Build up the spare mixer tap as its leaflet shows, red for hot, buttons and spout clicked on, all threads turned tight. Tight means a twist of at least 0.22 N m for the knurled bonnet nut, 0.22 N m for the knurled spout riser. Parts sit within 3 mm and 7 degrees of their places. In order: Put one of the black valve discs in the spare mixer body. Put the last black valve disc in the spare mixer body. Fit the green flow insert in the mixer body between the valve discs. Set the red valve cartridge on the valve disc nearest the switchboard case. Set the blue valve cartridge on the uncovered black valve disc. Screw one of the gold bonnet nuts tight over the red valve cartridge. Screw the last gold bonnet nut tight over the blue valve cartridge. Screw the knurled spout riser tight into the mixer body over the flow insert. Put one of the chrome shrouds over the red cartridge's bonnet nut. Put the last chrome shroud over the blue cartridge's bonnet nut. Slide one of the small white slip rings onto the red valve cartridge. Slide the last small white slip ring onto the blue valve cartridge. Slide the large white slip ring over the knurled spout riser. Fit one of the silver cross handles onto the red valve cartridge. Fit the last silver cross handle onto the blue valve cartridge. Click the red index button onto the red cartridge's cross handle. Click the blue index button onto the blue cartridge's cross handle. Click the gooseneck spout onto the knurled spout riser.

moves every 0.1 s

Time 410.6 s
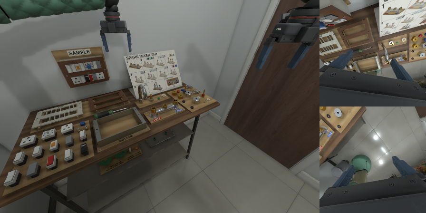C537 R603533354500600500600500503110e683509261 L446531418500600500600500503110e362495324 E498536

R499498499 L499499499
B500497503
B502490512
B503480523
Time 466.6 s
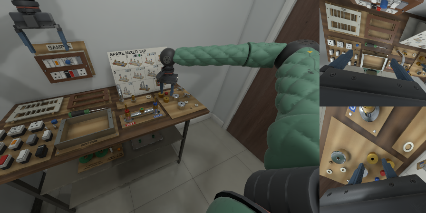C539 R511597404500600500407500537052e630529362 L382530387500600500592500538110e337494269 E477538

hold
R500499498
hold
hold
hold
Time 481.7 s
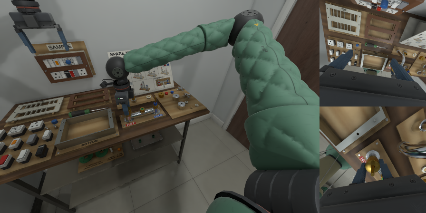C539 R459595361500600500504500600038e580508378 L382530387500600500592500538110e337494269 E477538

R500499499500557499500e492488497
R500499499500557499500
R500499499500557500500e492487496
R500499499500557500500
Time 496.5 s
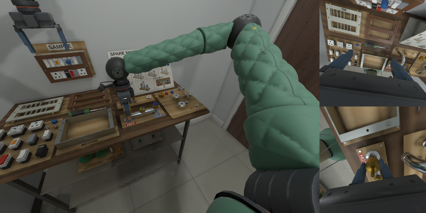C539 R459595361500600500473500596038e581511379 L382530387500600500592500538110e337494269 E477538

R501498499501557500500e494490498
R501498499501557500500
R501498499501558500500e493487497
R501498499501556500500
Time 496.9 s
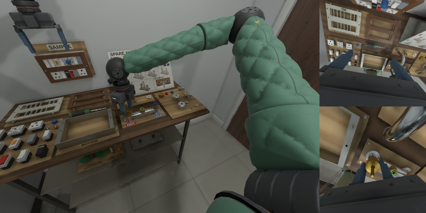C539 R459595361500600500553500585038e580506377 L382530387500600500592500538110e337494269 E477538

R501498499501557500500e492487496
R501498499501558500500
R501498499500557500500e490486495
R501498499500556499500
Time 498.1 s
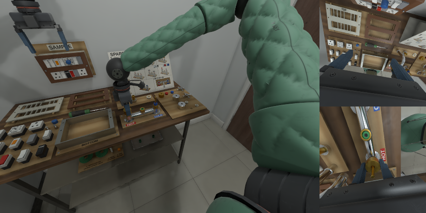C539 R459595361500600500540500409038e573486369 L382530387500600500592500538110e337494270 E477538

hold
R500498499500500500510
hold
hold
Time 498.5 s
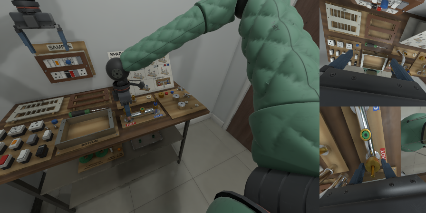C539 R459595361500600500540500408048e573485369 L382530387500600500592500538110e337494269 E477538

R501499499
R501499499500496500500
R501499499500477500500e499512507
R501499499500456500500
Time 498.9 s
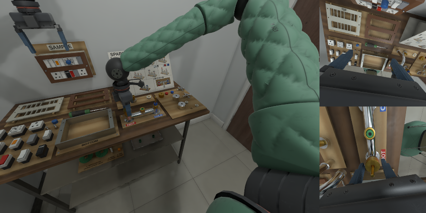C539 R459595361500600500559500420048e574487370 L382531387500600500592500538110e338494270 E477538

R502499499500445500500e504524512
R502499500500443500500
R501499499500444500500e502523511
R501499499500444500500
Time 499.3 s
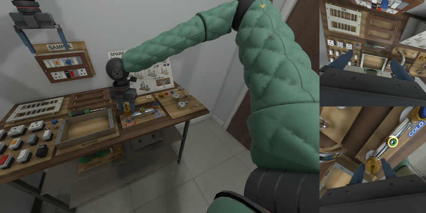C539 R459596360500600500599500489048e577495373 L382531387500600500592500538110e337494269 E477538

R501498499500443500500e501521509
R500499499500444500500
R500499499500444500500e500520508
R501499499500443500500
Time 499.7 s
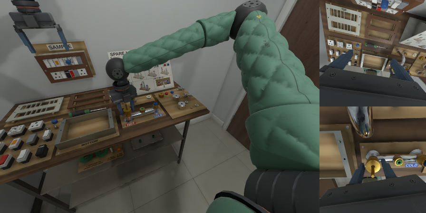C539 R459595360500600500575500566048e579502376 L382530387500600500592500538110e337494269 E477538

R501498500500443500500e500518507
R501499500500443500500
R501499499500442500500e499516506
R501500499500444500500
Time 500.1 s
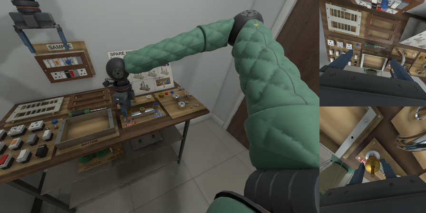C539 R459595361500600500502500600048e580508378 L382530387500600500592500538110e337494269 E477538

R500498499500443500500e498516506
R500499499500444500500
R500499499500443500500e498515505
R501499499500443500500
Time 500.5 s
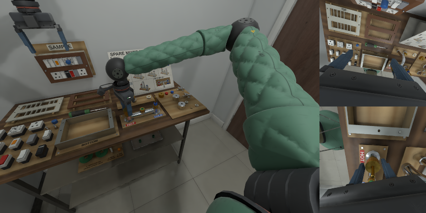C539 R459595361500600500428500569048e581513380 L382530387500600500592500538110e337494269 E477538

R501498499500442500500e498513504
R501499499500444500500
R501499499500443500500e499515505
R501499499500443500500
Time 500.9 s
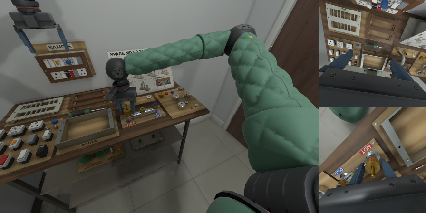C539 R459596361500600500400500494048e581519381 L382530387500600500592500538110e337494269 E477538

R501498500500443500500e499514504
R501499499500443500500e499512503
R500499499500444501500
R500499499500444500500e498514504
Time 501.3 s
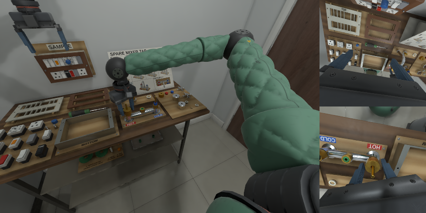C539 R459595361500600500438500422048e582523382 L382530387500600500592500538110e337494269 E477538

R501498499500444500500e498510503
R501499499500447500500
R500499499500466500500
R500499499500487500500
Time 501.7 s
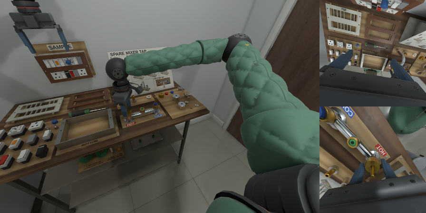C539 R459595361500600500493500400048e582526383 L382531387500600500592500538110e337494269 E477538

hold
R501499499500500500478
hold
hold
hold
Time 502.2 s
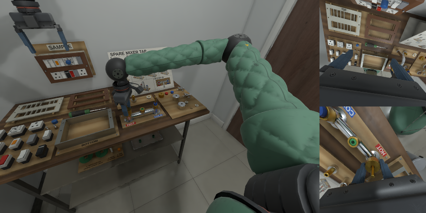C539 R459596361500600500494500400038e582527383 L382531387500600500592500538110e337494269 E477538

hold
hold
R501498499500504500500
R501499499500523500500e498498500
R501499499500542500500
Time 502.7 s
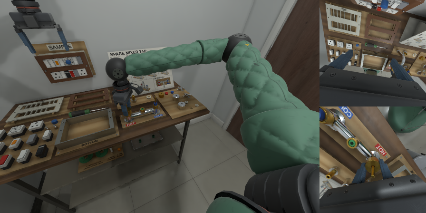C539 R459595361500600500481500402038e582525383 L382530387500600500592500538110e337494269 E477538

R501499499500553500500e496493499
R501499499500555500500
R501499499500554500500e498495500
R501499499500556500500
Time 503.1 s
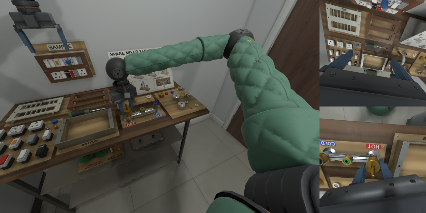C539 R459595361500600500418500443038e582522382 L382530387500600500592500538110e337494269 E477538

R501499499500555500500e496493499
R501499498501555500500
R501499498501555500500e496493499
R501499498500554500500
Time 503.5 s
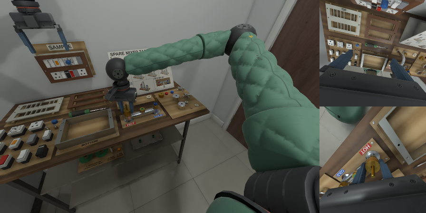C539 R459596361500600500402500520038e581518381 L382531387500600500592500538110e337494269 E477538

R501499498500554500500e495493499
R501499499500555500500
R500499499500554500500e495493499
R500499499500555500500e495491498
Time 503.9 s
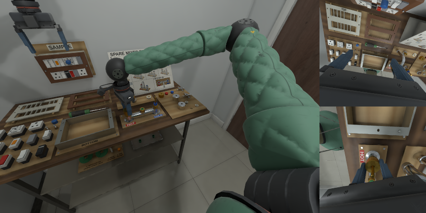C539 R459596361500600500445500583038e581513380 L382530387500600500592500538110e337494269 E477538

R500499499500555500500
R500499499500555500500e495491498
R501499499500555500500
R501498499500555500500e494490498
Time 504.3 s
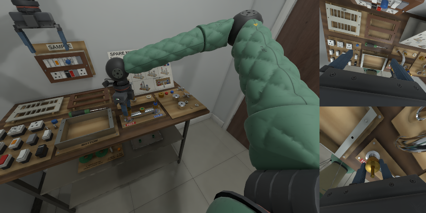C539 R459595361500600500521500598038e580508378 L382530387500600500592500538110e337494270 E477538

R501498499500556500500
R501498499501557500500e493489497
R501498498501557500500e493488496
R500498499500558500500
